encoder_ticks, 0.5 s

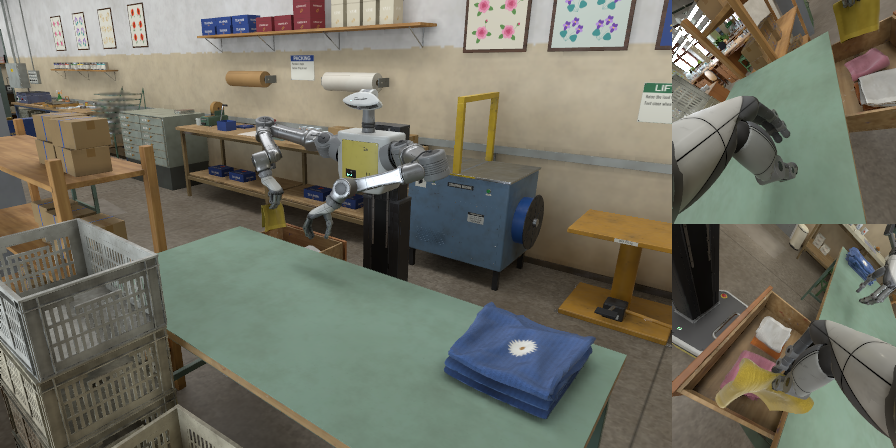R joints 51 97 -61 143 102 -53 -37, 393 -318 914, 0 -20 -98, 0 98 -20, 2, tips 16 34 135, 26 52 135, 4 53 136, -11 52 131. L joints 78 70 -87 125 75 -36 17, 576 148 925, 0 0 -100, -48 88 0, 42, tips 14 -22 134, 24 -79 135, 6 -80 135, -11 -80 131. Torso joints 683. Base. Camera 1885 1365 1600, -71 -62 -33, -65 76 -1
2628,3157,1353,3678,3212,1450,1627,2,16,34,135,26,52,135,4,53,136,-11,52,131,2932,2842,1059,3472,2898,1636,2237,42,14,-22,134,24,-79,135,6,-80,135,-11,-80,131,683,0,0,2048

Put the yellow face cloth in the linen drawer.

2620,3159,1348,3689,3192,1454,1638,0,21,71,120,20,34,127,5,42,130,-11,52,132,2928,2848,1060,3466,2895,1636,2240,42,13,-21,134,24,-80,135,6,-80,135,-11,-80,132,683,0,0,2048
